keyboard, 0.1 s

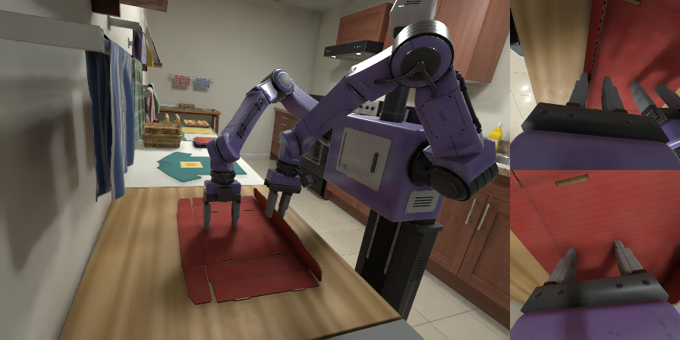R -57 376 667, 4 99 -13, 94 0 33, 69. L 95 338 694, -13 99 -4, -94 -14 -32, 28. Base. Camera 393, 3 30 95, 99 -11 0

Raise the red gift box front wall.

L> d4 w1 x1
